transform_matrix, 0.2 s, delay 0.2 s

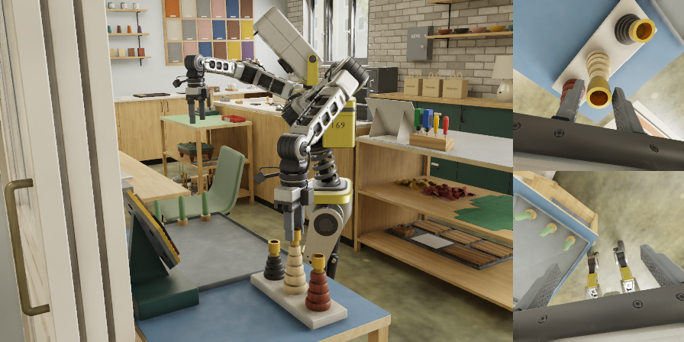R 465 -23 1183, 0 0 -100, 0 -100 0, 110. L 14 663 997, 0 0 -100, -34 -94 0, 40. Base. Camera -126 1788 1417, 19 -95 -23, -98 -19 -3
right matrix: 1.000 -0.001 0.000 0.465 -0.001 -1.000 0.000 -0.023 0.000 0.000 -1.000 1.183; gripper: 0.110
left matrix: 0.939 -0.345 -0.001 0.014 -0.345 -0.939 -0.003 0.663 0.000 0.004 -1.000 0.997; gripper: 0.040
base: 0.000 0.000 0.000

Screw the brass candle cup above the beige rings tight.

left matrix: 0.961 0.276 0.001 0.014 0.276 -0.961 -0.004 0.663 0.000 0.004 -1.000 0.997
